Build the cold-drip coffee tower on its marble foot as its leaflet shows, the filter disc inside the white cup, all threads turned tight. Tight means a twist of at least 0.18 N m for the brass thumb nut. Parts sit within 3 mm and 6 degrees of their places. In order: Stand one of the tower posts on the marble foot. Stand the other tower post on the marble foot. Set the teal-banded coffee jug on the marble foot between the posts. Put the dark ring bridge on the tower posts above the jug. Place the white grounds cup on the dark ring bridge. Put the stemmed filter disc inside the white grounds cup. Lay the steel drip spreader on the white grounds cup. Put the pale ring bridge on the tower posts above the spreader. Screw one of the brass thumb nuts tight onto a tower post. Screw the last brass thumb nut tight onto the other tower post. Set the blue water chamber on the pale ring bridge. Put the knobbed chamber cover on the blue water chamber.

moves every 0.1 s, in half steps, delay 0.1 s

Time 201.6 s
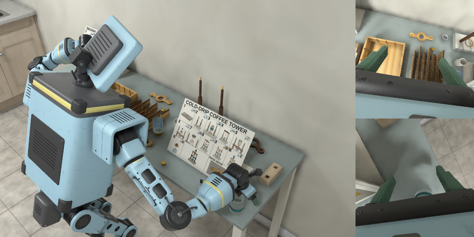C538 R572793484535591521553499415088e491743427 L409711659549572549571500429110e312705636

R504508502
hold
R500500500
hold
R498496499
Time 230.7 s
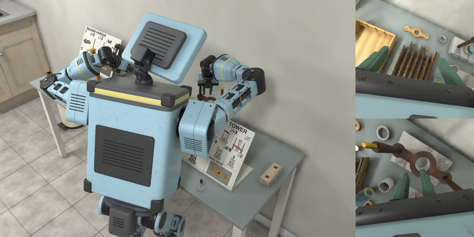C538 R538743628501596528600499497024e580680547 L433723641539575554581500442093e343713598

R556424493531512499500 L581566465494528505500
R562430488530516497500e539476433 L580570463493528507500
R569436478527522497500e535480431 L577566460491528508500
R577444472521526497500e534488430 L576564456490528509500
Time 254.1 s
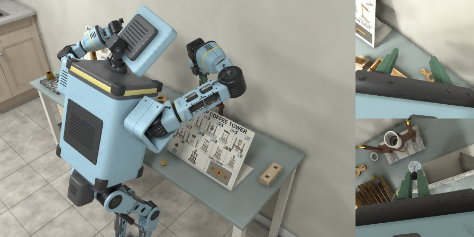C538 R529714603521597515560500420011e548664524 L424710715521571567595501470068e344703664

B510511500
R500500496502500501500 B505506500
R500500496
hold
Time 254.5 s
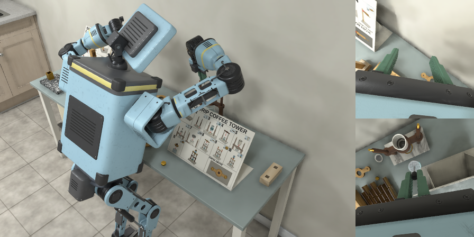C538 R529714607520597516560500420011e548664528 L424710719521571567595501470068e343703668

hold
hold
hold
hold
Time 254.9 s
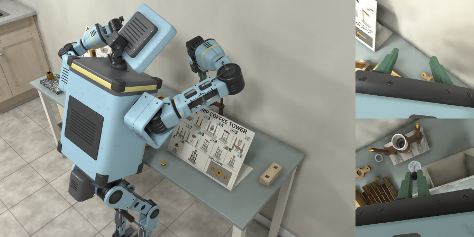C538 R529714607520597516560500420011e548665528 L424710719521571567595501470068e344703668

hold
R502502501
R511508514
R520516532498500504500
R524528547494504508500
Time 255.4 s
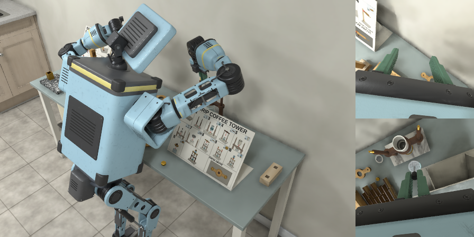C538 R531716610519597515560501420011e548666530 L424710719521571567595501470068e344703668

R524538556490508511500
R517542557489512514500
R509542551490516517500
R503536539491516518500
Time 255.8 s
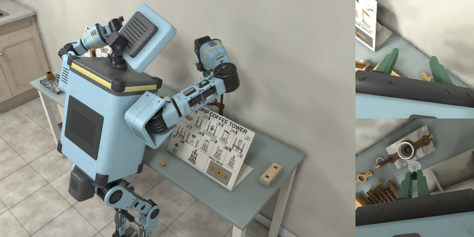C538 R535725622509599505553500415011e544672543 L424710719520571567595501470068e344703668

R500528529493514514500
R499518521496510509500
R498512514497506507500
R499504506498504504500
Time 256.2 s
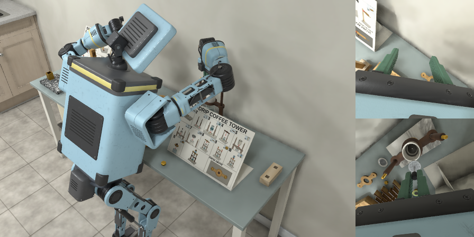C538 R535729627500600501546500411011e542676550 L424710719521571567595501470068e344703668

hold
hold
hold
R510504507503498493500
R520508514505498489500
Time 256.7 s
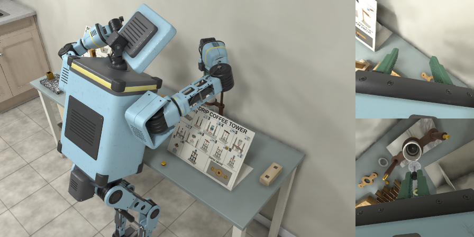C538 R535729627501600501545500411011e542676550 L424710719521571567595501470068e344703668

R528514516502500496500
R533524514495500506500
R522544509
R509560504
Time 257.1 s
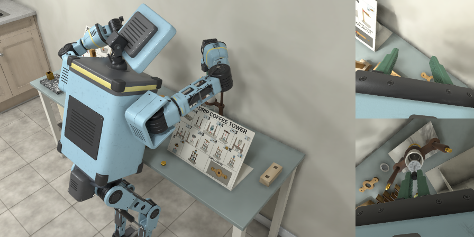C538 R541734630501600500545499411011e541680553 L424710719521571567595501470068e344703668

R500558500500500500500
R498544499
R500530500
R500520500
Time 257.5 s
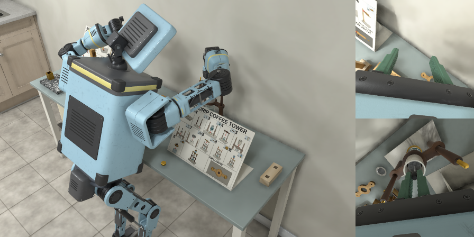C538 R541745630501600500545499411011e542685554 L424710719521571567595501470068e344703668

R500510500
hold
hold
R500500500
R500504500
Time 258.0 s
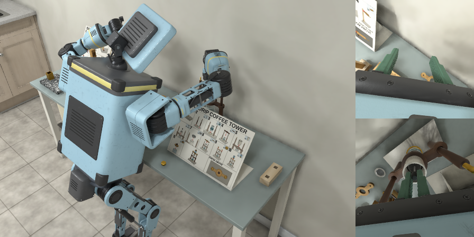C538 R541747630501600500545499411011e542686554 L424710719521571567595501470068e344703668

R500508500
R500510500
R500510500
R500512500
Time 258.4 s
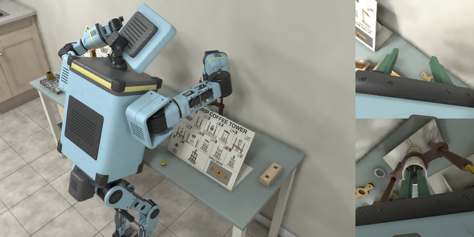C538 R541749630501600500545499411011e542687554 L424710719521571567595501470068e344703668

R500512500
R500510500
R500510500
R500510500
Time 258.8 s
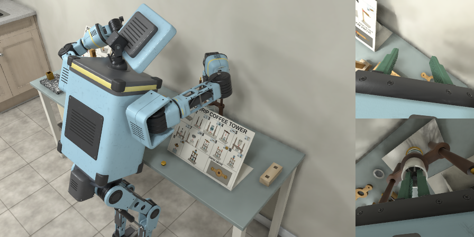C538 R541751630501600500545499411011e542688554 L424710719521571567595501470068e344703668

R500510500
R500508500
R500508500
R500506500
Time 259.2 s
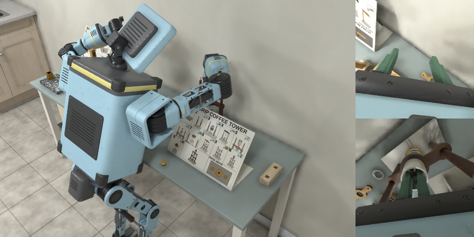C538 R541753630501600500545499411011e542689554 L424710719521571567595501470068e344703668

hold
hold
R500504500500502500510
R500504500500502500507
R500504500500500500500
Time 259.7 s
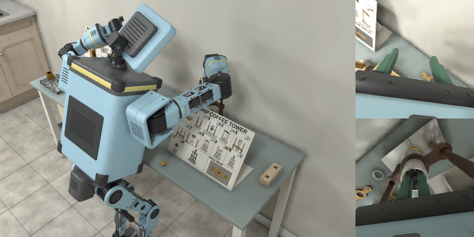C538 R541754630501600500545499410019e542689554 L424710719521571567595501470068e344703668

R500500500500500500497
hold
hold
R500486500 L508508493500504500512
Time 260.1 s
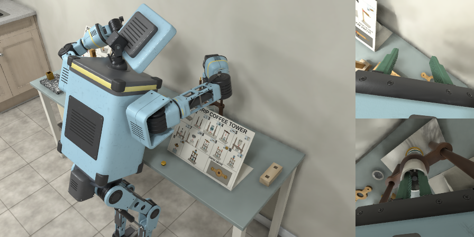C538 R541754630501600500545499410016e542689554 L424710719521571567595501470068e344703668

R500462500500498500500e498474499 L524520483497508501500
R500436500 L541536471497514501500
R500416500500500500503 L556550458497520501500
R511412490503502493500 L564556451497524501500
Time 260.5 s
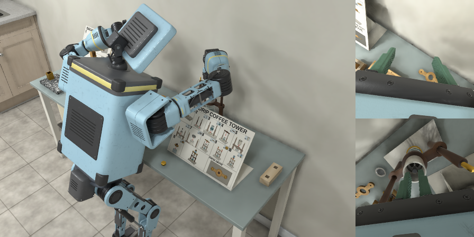C538 R541741630501600500545499411019e541682553 L432717713527572564592501461080e346707669

R531418473509504482500 L569558449497524501500
R547432458513506473500 L569560449497524501500
R553442454515508469500 L569560449497526501500
R553446454515508469500 L568562451497526501500
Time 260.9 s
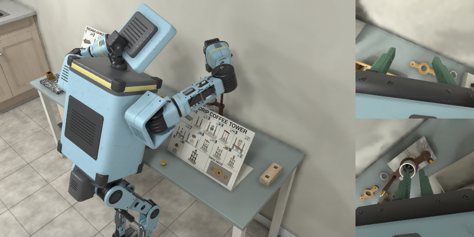C538 R550725622520598508541500409019e545672541 L447730702538574556583501444080e352714670

R553448454515508469500 L568562451497524501500
R557452450513508468500 L567562452500524500500e537530502
R561454443510510469500 L567562452500524500500
R565458438509512471500e509478427 L567564452500524500500
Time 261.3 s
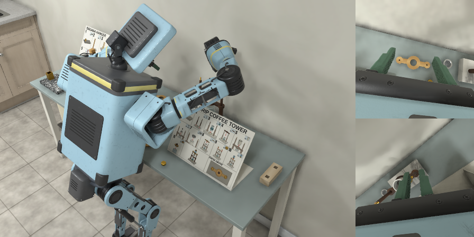C538 R563714611543589516535500406019e549666526 L462744691547574548571501430080e361721671

R568468433509512473500 L565564452500524500500
R571478426508512479500 L564564451498524499500
R569492422504514487500 L563564448498526499500
R569502422503514490500 L561566447499528502500
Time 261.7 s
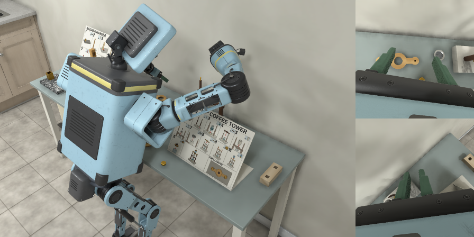C538 R577709595557580516526500403019e551667510 L476758680555575538557500418080e370730669

R567508421502514492500e505520429 L557568445499528502500
R566510418502512492500e501518429 L556566447499526502500
R564510418501512489500e499522433 L556568449499526502500
R564510418502512487500e497528432 L554566457499524502500
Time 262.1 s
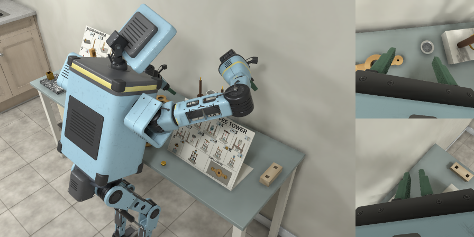C538 R592711577564576511516500401019e552671495 L489773668560576525538500408080e379738666

R563512419502510486500e495532433 L548560470499518502500
R561512419501510485500e492532438 L537548482499512502500
R561508419502510483500e488530441 L526534492
R554506429502510486500 L515518501
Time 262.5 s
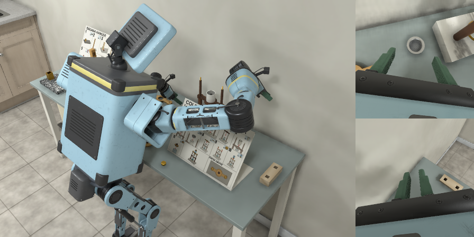C538 R606714559573568506509500400019e550678480 L497783663561577519529500404080e386742663

R543506443502508487500
R527504462 L501500503
R510502483499502497500
hold
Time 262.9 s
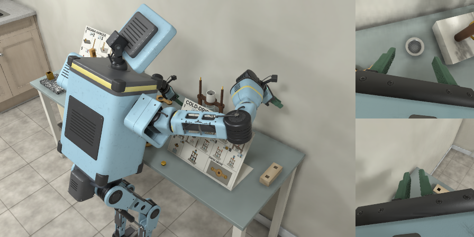C538 R612715550577564504505500400019e548682474 L498784663561577519529500404080e387742663

hold
hold
L510514503500502500500
L524528505
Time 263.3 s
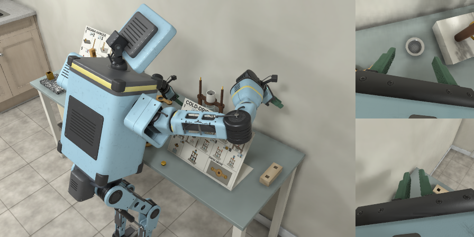C538 R612714550577564504505500400019e548682474 L499785664561577519529500404080e388742662

L532538507
L531540508
L530538508
L527534509e529504490
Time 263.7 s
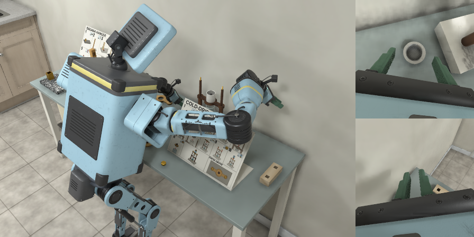C538 R612715550577564504505500400019e548682475 L506794665561577518528500404080e395745659

L521524508
L513514504
L504508500
hold
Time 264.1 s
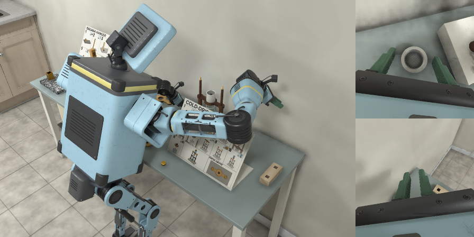C538 R612715550577564504505500400019e548682475 L509798666561577518528500404080e398746658

hold
L500500500498500499500
hold
hold
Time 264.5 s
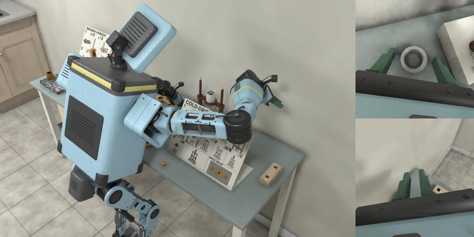C538 R612714550577564504505500400019e548682475 L509798666562577518528499404080e398746658

L500498500500500500460
L500500500500500500460
L499500502500500500460
L500500500500500500460
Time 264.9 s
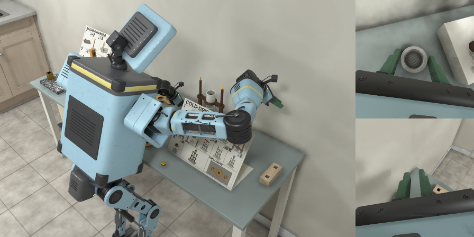C538 R612714550577564504505500400019e548682475 L509798666562577518528499404053e398746658

L500500500500500500490
L500500500500500500490
L500496500500500500490
L500476500
L502452496
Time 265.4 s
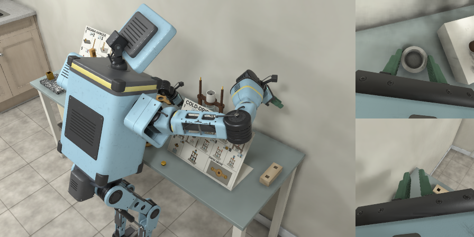C538 R612715550577564504505500400019e548682475 L509796666562577518528499404052e398745659

L500430482500496500500
L499418466499490502500
L498416453501484503500
L499416442499480502500
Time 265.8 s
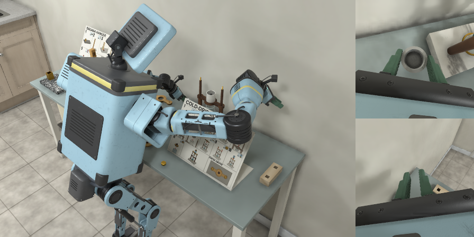C538 R612714550577564504505500400019e548682474 L509779660560577522535500406052e399742660

L499420437499480502500e539486497
L502422436498482504500
L509424431498486504500
L514426429501490503500
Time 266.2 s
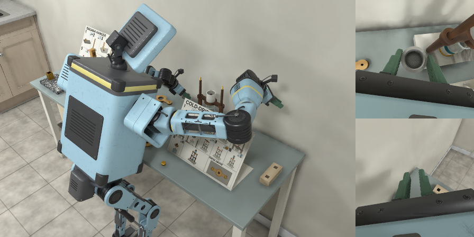C538 R612714550577564504505500400019e548682475 L509761646555578529547499412052e409739659

L524430427
L536436426499500502500e576446490
L549442430499498502500e581422493
L560448440500494500500e583420480
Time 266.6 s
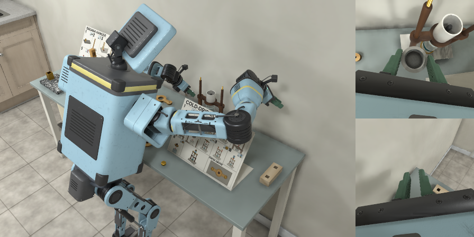C538 R612714550577564504505500400019e548682475 L516747630554578531549501413052e426728656

L565462453501488498500e576434468
L562472468502486496500e566444465
L547484481502486496500e546454473
L532490489502490496500e530470479
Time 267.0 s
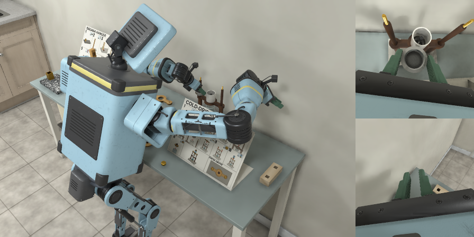C538 R612715550577564504505500400019e548682475 L529741622551577537558501418052e440715649

L515494496
L503498499500498500500
hold
hold
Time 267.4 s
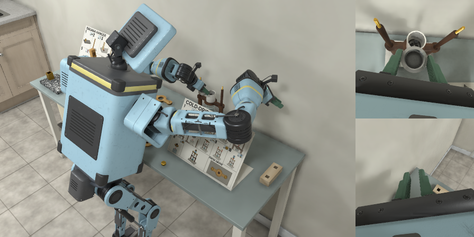C538 R612714550577564504505500400019e548682475 L531740622551577539560501420052e442714647

L516500512
L533500525
L543500532
L546500533
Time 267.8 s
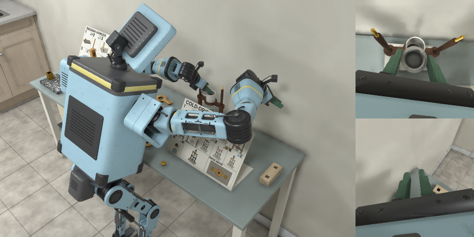C538 R612714550577564504505500400019e548682475 L537740626551577539560501420052e444712646

L536508526
L522516515
R500500500 L510520507
L504516502498500499500
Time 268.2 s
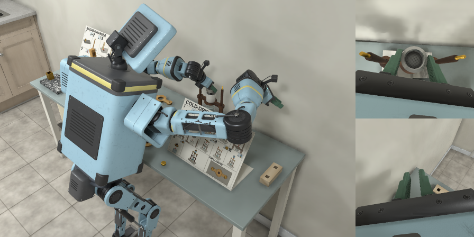C538 R612714550577564504505500400019e548682475 L542743630551577539560501420052e445713643

hold
hold
hold
L499502502
L499506502
